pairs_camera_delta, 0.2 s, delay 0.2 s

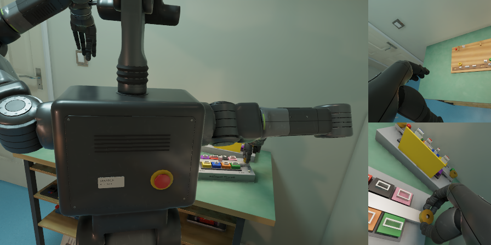R 291 170 1140, -9 94 33, 15 -32 94, 21, tips 15 29 123, 24 66 125, 6 66 125, -10 42 56, -22 42 51. L -319 -229 838, -9 94 34, 23 35 -91, 96, tips 15 12 123, 21 -106 124, 4 -106 125, -13 -107 122, -28 -104 102. Base. Camera 598, 9 -94 -34

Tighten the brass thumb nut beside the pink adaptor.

R: position x=-2 y=-1 z=+0 rotation rx=-3.7 ry=+43.2 rz=+15.1 grip=-15 thumb thumb_x=+3 thumb_y=+15 thumb_z=-4 index index_x=-2 index_y=-9 index_z=-3 middle middle_x=+0 middle_y=-8 middle_z=-3 ring ring_x=+0 ring_y=+1 ring_z=-1 little little_x=+0 little_y=+0 little_z=+0 | L: position x=+0 y=+0 z=+0 rotation rx=+0.0 ry=+0.0 rz=+0.0 | base forward=+0 left=+0 turn_left=+0.0
